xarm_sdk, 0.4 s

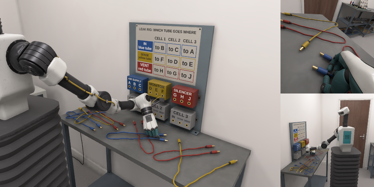R 439 -515 -4, 14 -33 -93, -92 -39 0, 4, tips 18 33 106, 18 60 107, 7 43 74, -10 40 66, -21 39 59. Base. Camera -531 -795 636, 87 35 -36, 38 -93 1
arm.set_servo_cartesian([438.8, -515.0, -4.4, -180.0, -21.1, -67.3])
arm.set_gripper_position(32)
arm.move_thumb(17.9, 33.1, 105.8)
arm.move_index(18.1, 60.1, 107.4)
arm.move_middle(6.6, 43.4, 73.8)
arm.move_ring(-9.8, 40.4, 65.7)
arm.move_little(-21.1, 39.3, 59.5)
base.move(0.0, 0.0, 0.0)

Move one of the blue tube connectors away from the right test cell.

arm.set_servo_cartesian([438.0, -514.4, -7.3, -180.1, -21.0, -67.3])
arm.set_gripper_position(0)
arm.move_thumb(17.9, 38.6, 103.7)
arm.move_index(19.7, 52.7, 104.5)
arm.move_middle(6.6, 43.4, 71.8)
arm.move_ring(-9.8, 40.4, 63.7)
arm.move_little(-21.1, 39.3, 57.5)
base.move(-0.1, -0.1, 0.0)
